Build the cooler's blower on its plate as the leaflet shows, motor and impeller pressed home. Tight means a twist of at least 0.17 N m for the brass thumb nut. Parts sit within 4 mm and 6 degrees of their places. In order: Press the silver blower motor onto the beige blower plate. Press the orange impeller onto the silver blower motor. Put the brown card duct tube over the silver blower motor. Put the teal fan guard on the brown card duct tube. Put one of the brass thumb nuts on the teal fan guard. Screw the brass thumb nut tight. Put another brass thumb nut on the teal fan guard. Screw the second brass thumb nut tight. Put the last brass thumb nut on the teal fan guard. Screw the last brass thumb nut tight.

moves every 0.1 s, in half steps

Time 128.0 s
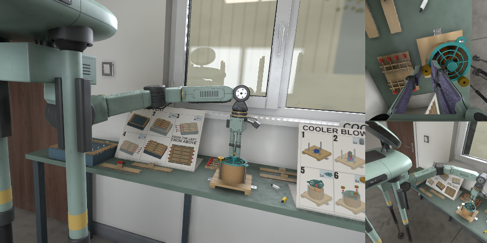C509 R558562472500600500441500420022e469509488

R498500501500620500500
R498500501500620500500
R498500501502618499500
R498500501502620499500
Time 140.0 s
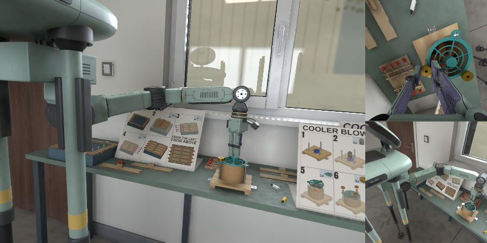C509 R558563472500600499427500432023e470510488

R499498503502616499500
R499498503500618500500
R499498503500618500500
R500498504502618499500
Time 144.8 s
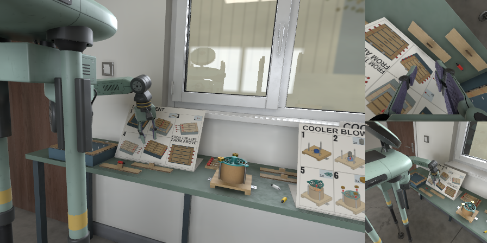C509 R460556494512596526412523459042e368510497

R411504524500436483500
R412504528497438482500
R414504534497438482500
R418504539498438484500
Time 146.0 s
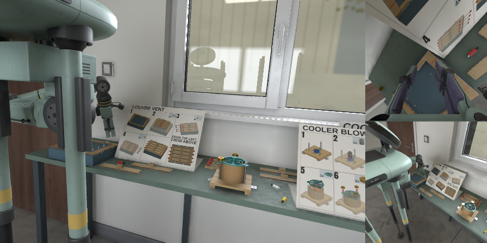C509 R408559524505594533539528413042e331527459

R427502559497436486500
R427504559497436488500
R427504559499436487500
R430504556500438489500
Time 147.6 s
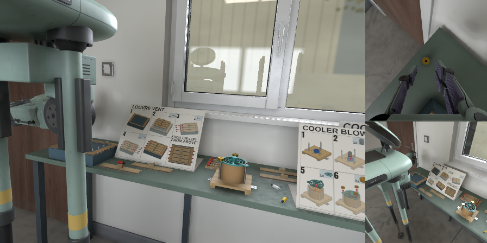C509 R344572575488594531593500538042e337532469

R493540514503500501500
R500528506
R501518504
hold
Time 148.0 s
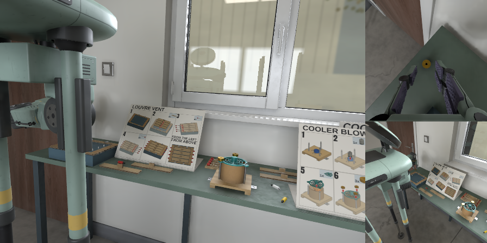C509 R344578577488594532593500537042e338535469

hold
hold
R500512506500492500500
R500524511500486500500
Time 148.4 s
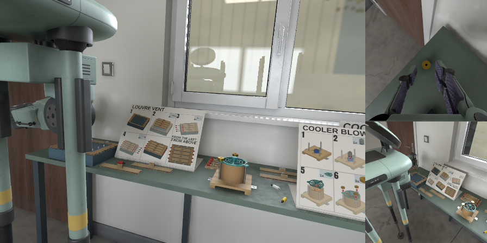C509 R344579578486594531591500541042e338535470

R498530512500488500500
R497528510500490500500
R497522508
R498514507501500502473
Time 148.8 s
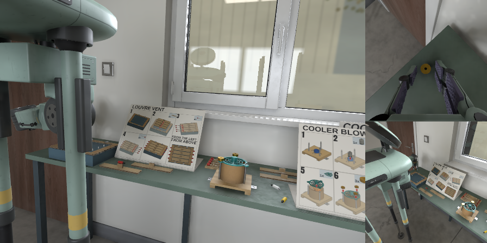C509 R343585580484594530589500546042e340538472

R499508503
R500502500500500500500
hold
hold
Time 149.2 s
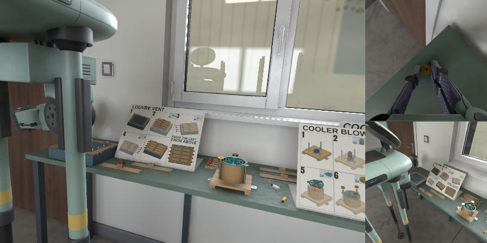C509 R343585580484594530589500546023e341538472

hold
hold
hold
R500496500500500500490
R500472500
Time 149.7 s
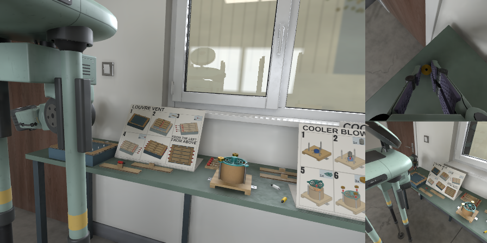C509 R343584580484594530589500546023e341538472

R505446496
R521426477500502500500
R537420453498504501500
R556436430497508499500e475490463
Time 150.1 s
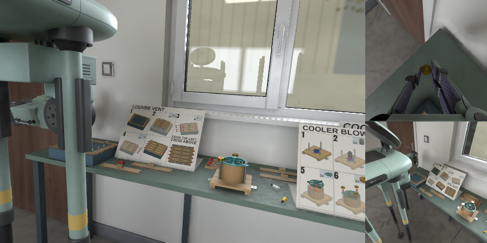C509 R349569573484594531590500544023e338532469

R569462415496512500500
R575482408496514500500
R577490407495518498500
R576492410495520498500
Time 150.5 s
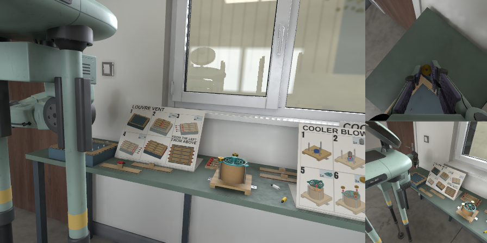C509 R366564553488594531594501533023e332533459

R577492407495524498500
R576490410495526498500e481482462
R579490411495526498500e482472466
R582490414497526497500
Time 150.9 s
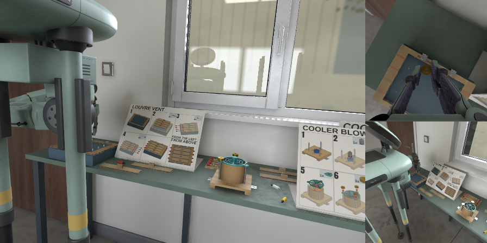C509 R382562534494595531599501515022e328531451

R587490421497528497500
R595490426497528499500
R599490435499528498500
R601490445499528498500
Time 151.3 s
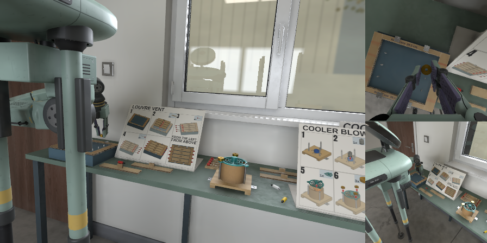C509 R403560519501595531600500494022e329530453

R607488449499528498500
R609488450499526498500
R608488453499526498500
R610488452499528498500
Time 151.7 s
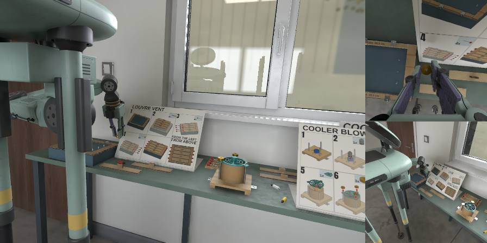C509 R426557508507595531597501475022e336525467

R608490453499528498500e563482585
R608488453499528498500
R609488455499528498500
R610488452500528500500
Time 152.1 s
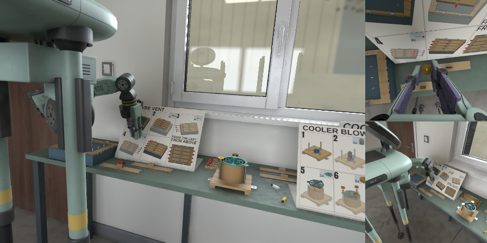C509 R450554498514595528589500455022e351519486

R608488453500526500500
R608486453499526498500
R608488453497528499500e613478558
R608488453497528499500
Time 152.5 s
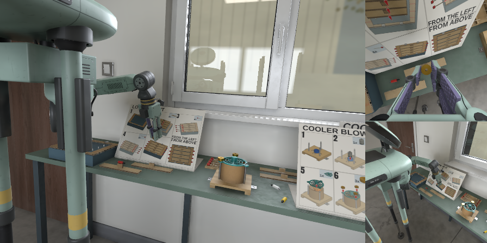C509 R473552487518595524578501438022e375511501

R606488454499526498500
R606488454499526498500
R605488454499528498500
R608486453499528498500e615490513
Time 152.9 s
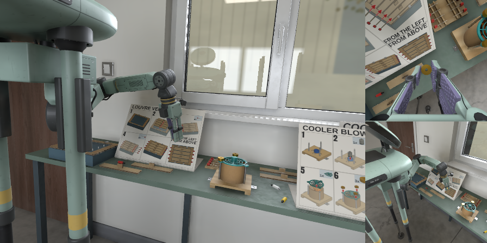C509 R497549477523595519564500423022e401506507

R606488454499526498500
R608488453500526496500
R608486453500528496500
R608486453500526496500
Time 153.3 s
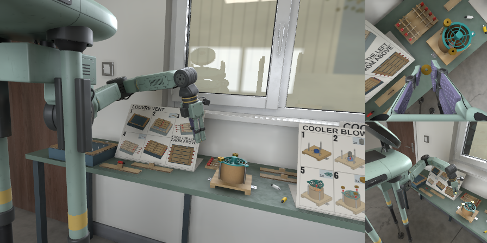C509 R520546467527595514548499412022e425503506

R610488452500524496500
R608488453502520495500e602496469
R609488455502518495500e599500463
R611494454503514497500e595502458
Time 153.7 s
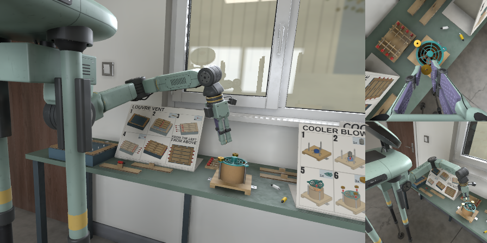C509 R541544457530595511536499407022e448502500

R609506455501510497500
R590534462501506497500
R563556475500504496500
R534556489500502496500
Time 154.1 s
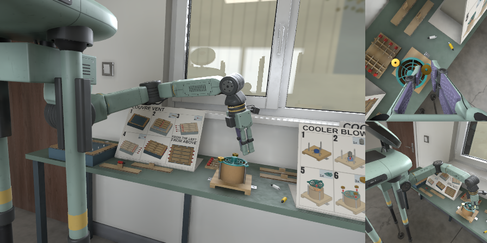C509 R561552448532594510530500405022e465505490

R511544500
R501530502
R499520503500500500500
hold
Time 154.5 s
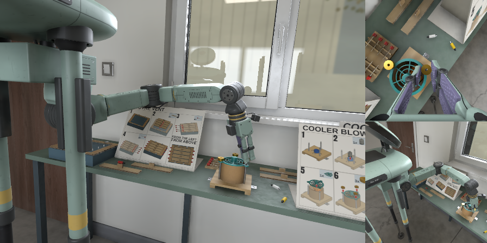C509 R562558448533594510530500405022e466508491

hold
hold
R498504501
R498510501
R498512501
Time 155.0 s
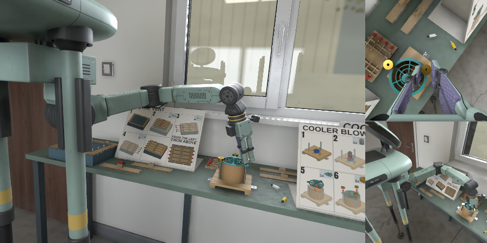C509 R561559448533594510530500405022e466509491

R500510500
hold
hold
R499502503500500500513
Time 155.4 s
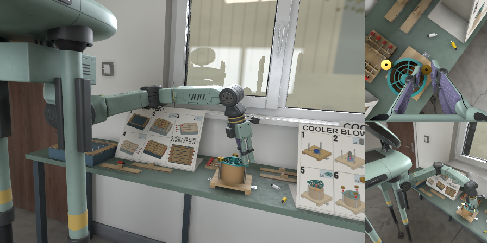C509 R562560448533594510530500405022e466510491

hold
hold
hold
R501498497500498500500
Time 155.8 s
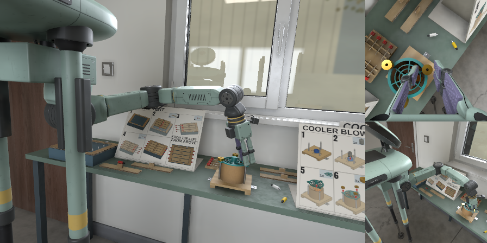C509 R561560449533594510530500405036e465510491

R504498499494482502500
R504496500486462503500
R505498502478438504500
R503500501472418507500
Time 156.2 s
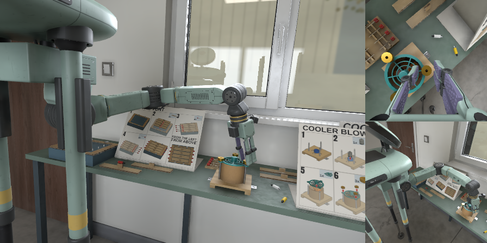C509 R562560449528596509555492417036e468510489

R502500499472408507500
R502498499475406508500
R502498499476402510500
R503500501478402511500
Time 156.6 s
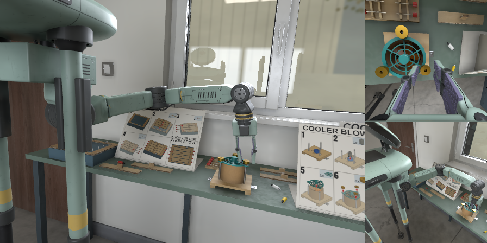C509 R563560449516599505596485477036e472510486

R502502499483402511500
R500504500485404512500e522506480
R500504500490412513500
R500504500494426511500
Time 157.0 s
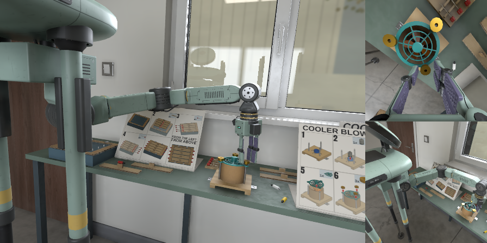C509 R563560449504600502588495547036e477511481

R499502498497450508500
R498502501498468505500
R500504500499484503500
R500504500500492500500
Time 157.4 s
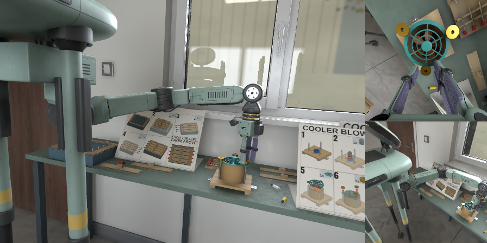C509 R563561449500600500572500569036e479511480

hold
hold
hold
R500502500500524500479
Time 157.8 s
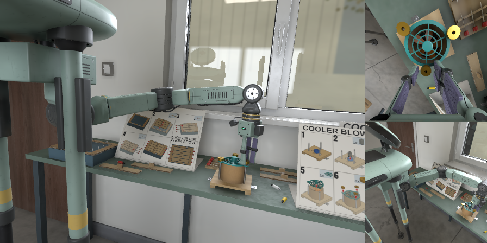C509 R563561449500600500571500570036e478511480

R500500500500554500500
R500500500500582500500
R500500500500606500500
R500500500500612500500
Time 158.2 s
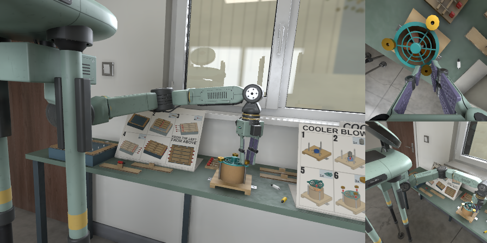C509 R563561448500600500598500519023e478511480

R499500503500616500500
R499500503500618500500e501510502
R499500503500616500500
R501500502500618500500
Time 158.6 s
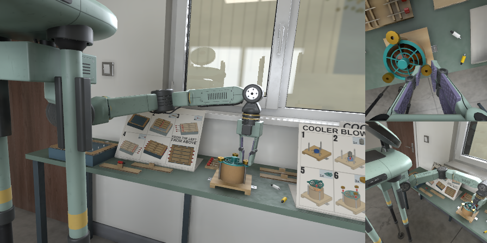C509 R563561449500600500584500446023e479513480

R501500502500616500500
R499500503500618500500
R499502503500616500500
R498502501500616500500
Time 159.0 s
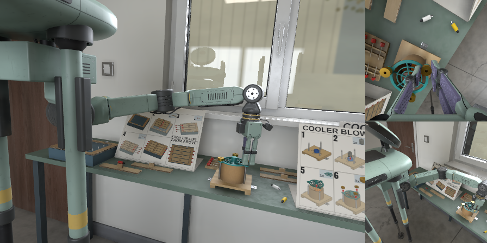C509 R563561449500600500501500400023e479513480

R498502501500618500500
R498502501501618502500e503508497
R499502503503618501500
R499502503500614500500
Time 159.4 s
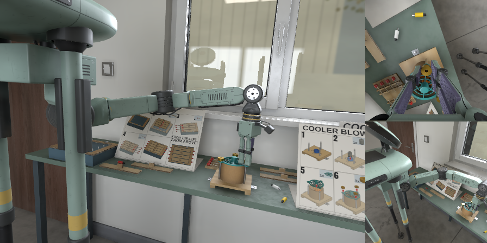C509 R563561448500600500423500436022e479514480

R499502503500616500500
R499502503500614500500
R498502501501616502500
R498502501502618499490
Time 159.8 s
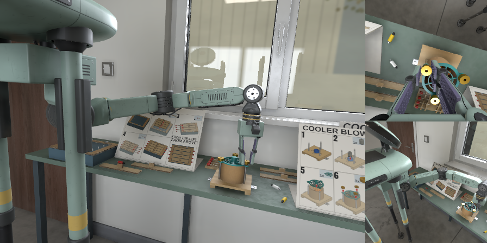C509 R563561448500600500401500517022e479514480

R499502503500618500500
R499502503501616502500
R499502503500618500500
R499502503500614500500
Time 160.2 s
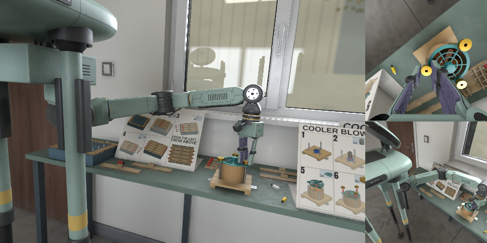C509 R563561448500600500442500582022e479514480

R499502503502610499500
R499502503502594499500e499508503
R499502503500568500500
R499502503501536502500
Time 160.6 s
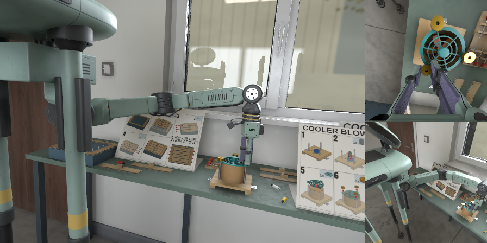C509 R563561448500600499517500598022e479515480

hold
hold
hold
R499502503502474499510
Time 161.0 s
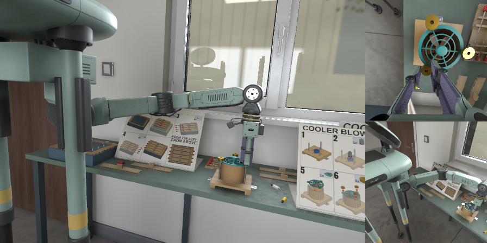C509 R563561448500600500523500597022e479515480

R501502502500444500508
R501500502500414500500
R500500500500392500500
R500500500500384500500
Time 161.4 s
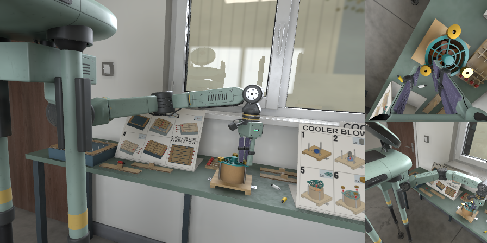C509 R563562449500600500465500594030e479515480

R500500500500380500500
R500500500500382500500e502502499
R500498500500382500500
R500500500500382500500
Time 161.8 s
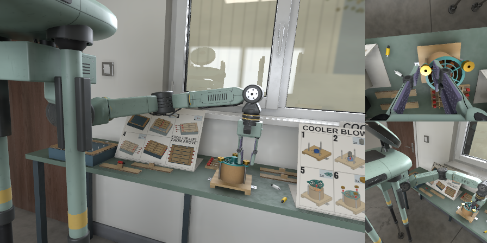C509 R563561449500600500405500531030e479515480

R500500500500380500500
R501500502500380500500
R501500502500380500500
R500500500500382500500
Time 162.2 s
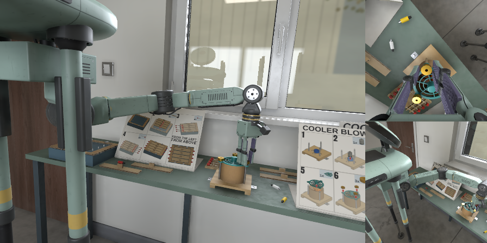C509 R563561449500600500416500445030e479514480

R500500500500380500500e498506501
R498500501500382500500
R498500501500380500500
R500498500500382500500
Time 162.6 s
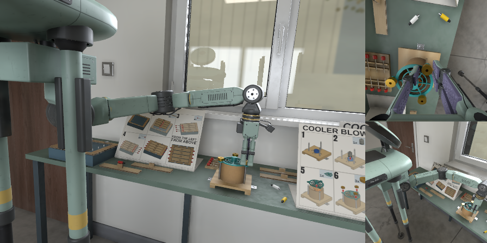C509 R563562449500600500480500402030e479514480

R499500498500384500500
R499502498500380500500
R500500500500382500500
R500500500500384500500
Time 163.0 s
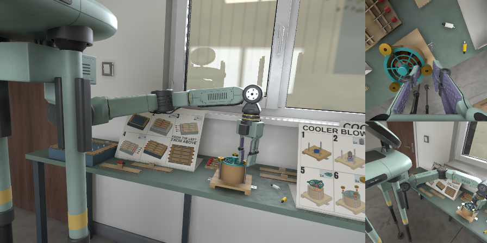C509 R562561449500600500572500430030e479513480

R500500500500382500500e500500500
R500500500500380500500
R499500498500382500500
R499500498500382500500
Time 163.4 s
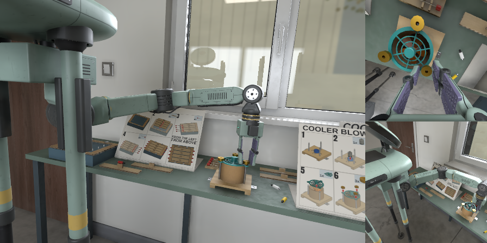C509 R562562449500600500599500512030e478512480

R500500500500386500500
R500500500500404500500
R500500500500436500484
R500500500500488500500e504504499
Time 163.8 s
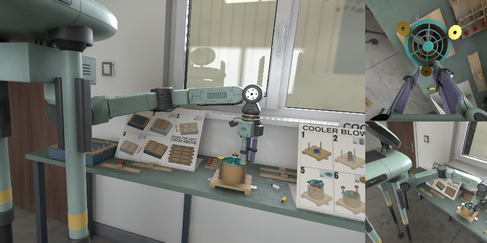C509 R562562449500600500568500573029e478511480

R500500500500540500500
R499500498500582500500
R499500498500608500500
R499500498500618500500
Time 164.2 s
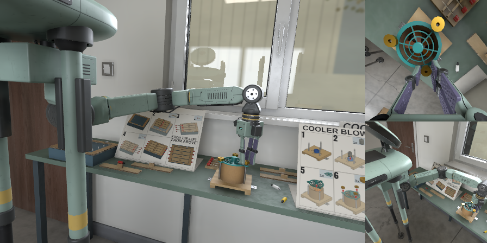C509 R563561449500600500595500530023e478512480

R499500498500620500500
R497500499501620502500
R497500499501620502500
R498500501501620502500e502512499
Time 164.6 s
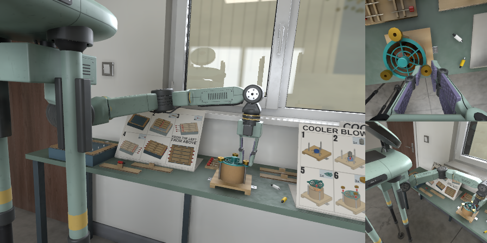C509 R563561449500600500583500444023e479512480

R498500501500620500500
R498500501498620501500
R499500503501622502500
R499500503501622502500
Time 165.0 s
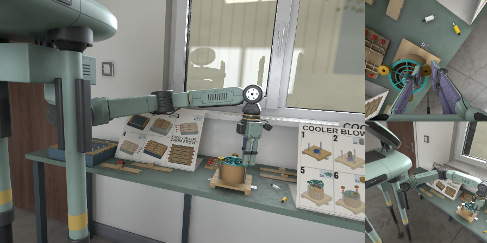C509 R563562448500600500507500400023e479514480

R499500503500616500500
R499500503500616500500
R499500503501618502500
R499500503501620502500
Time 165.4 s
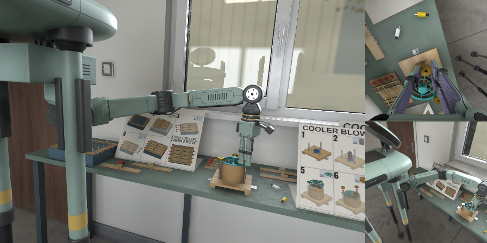C509 R563562448500600500427500431023e479514480

R499500503500618500500
R499500503500618500500
R501500502501620502500
R501500502500618500500
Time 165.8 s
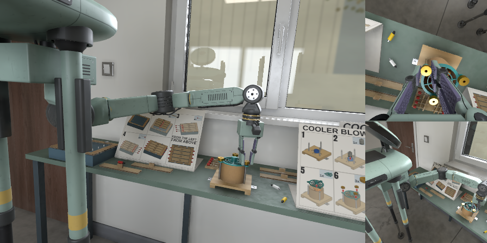C509 R563562448500600500401500514023e479514480

R501500502500620500500e502506499
R501500502502618499500
R501500502500618500500
R500500500500618500500
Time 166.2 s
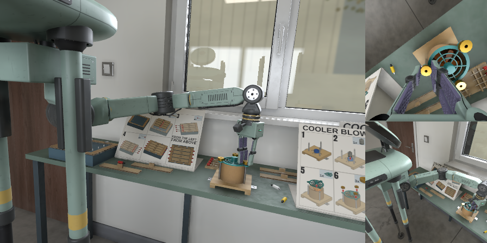C509 R563562448500600500449500586023e479515480

R500500500500612500500
R500500500500594500500
R500500500500572500500
R500500500500540500500
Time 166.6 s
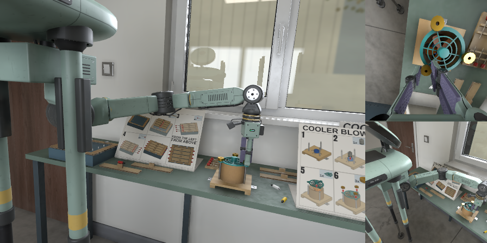C509 R563562448500600500517500599023e479515480

hold
hold
hold
R500500500500474500510
